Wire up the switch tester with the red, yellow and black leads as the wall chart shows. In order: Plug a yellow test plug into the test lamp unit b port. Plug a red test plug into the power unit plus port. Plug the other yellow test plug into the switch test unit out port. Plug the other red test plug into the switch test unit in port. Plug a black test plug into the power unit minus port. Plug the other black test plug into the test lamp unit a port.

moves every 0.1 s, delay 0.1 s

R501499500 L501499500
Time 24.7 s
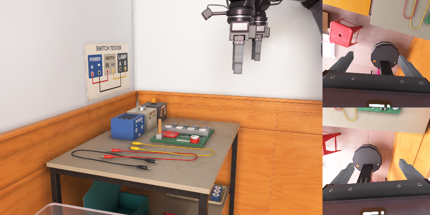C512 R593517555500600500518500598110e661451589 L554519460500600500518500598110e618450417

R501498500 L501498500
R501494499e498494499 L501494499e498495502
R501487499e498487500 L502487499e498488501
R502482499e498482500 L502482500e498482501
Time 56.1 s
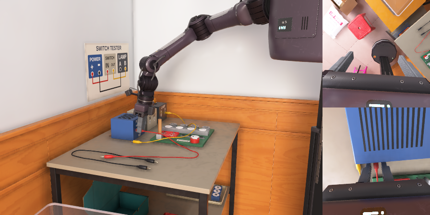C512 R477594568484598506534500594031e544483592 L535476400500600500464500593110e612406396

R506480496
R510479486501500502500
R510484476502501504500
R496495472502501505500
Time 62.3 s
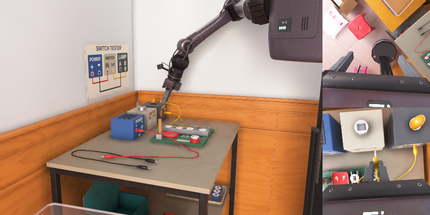C512 R502578616470594513534497594011e578464611 L534476400500600500464500593110e612406396

R499534500497500497500
R499523500
R500515500
R501507500
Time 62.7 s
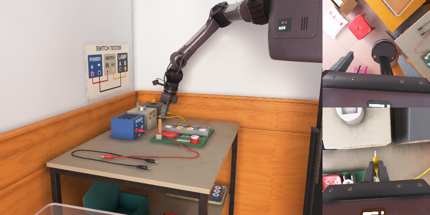C512 R501591616475597509533500594011e570468609 L534476400500600500464500593110e612406396

hold
hold
hold
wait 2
R500498499
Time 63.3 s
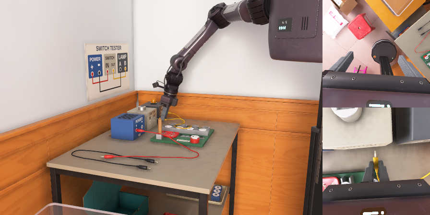C512 R501594616475596509533500594011e568469608 L535476400500600500464500593110e612406396

hold
hold
hold
R500500500
R498502501500500499500
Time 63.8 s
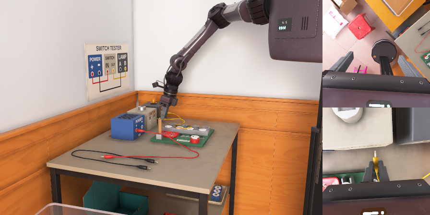C512 R500593616475596509533500594011e568469608 L535476400500600500464500593110e612406396

R497501501
R496499501
R495499501
R494499502
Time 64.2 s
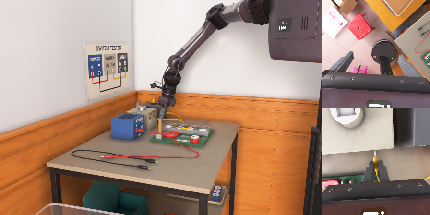C512 R498594617476597509533500594011e566470607 L534476400500600500464500593110e612406396

R493498503
R490498503
R488499504
R487499504
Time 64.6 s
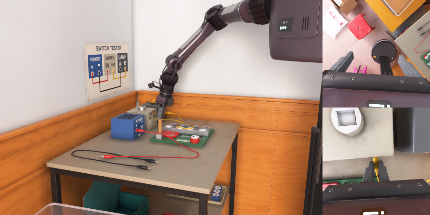C512 R496594618477597509533500594011e564471606 L535476400500600500464500593110e612406396

R486499505
R485499505
hold
hold
